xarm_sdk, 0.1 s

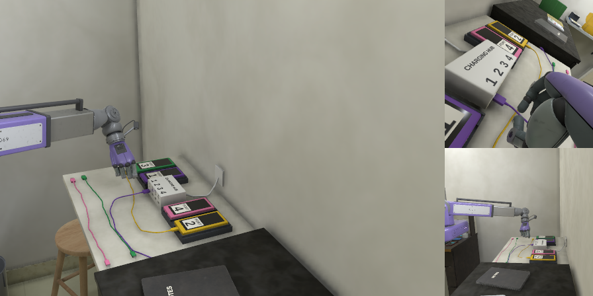R 628 221 59, 17 -1 -99, -4 -100 0, 0, tips 17 37 104, 19 58 103, 6 36 87, -9 31 79, -18 32 70. Base. Camera 263 -1152 781, 42 82 -39, 89 -45 3
arm.set_servo_cartesian([627.6, 221.1, 59.0, 179.8, -9.7, -2.1])
arm.set_gripper_position(0)
arm.move_thumb(17.5, 37.4, 103.8)
arm.move_index(19.3, 58.1, 103.5)
arm.move_middle(5.8, 36.1, 86.6)
arm.move_ring(-8.6, 31.1, 78.5)
arm.move_little(-18.0, 31.9, 70.4)
base.move(0.0, 0.0, 0.0)

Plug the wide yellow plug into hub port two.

arm.set_servo_cartesian([624.4, 280.0, 60.1, 180.3, -11.4, -1.1])
arm.move_thumb(17.5, 37.3, 103.8)
arm.move_index(18.9, 59.1, 103.8)
arm.move_middle(5.7, 36.1, 86.7)
arm.move_ring(-8.7, 30.4, 77.9)
arm.move_little(-17.6, 32.2, 70.9)
base.move(0.1, 0.0, 0.0)
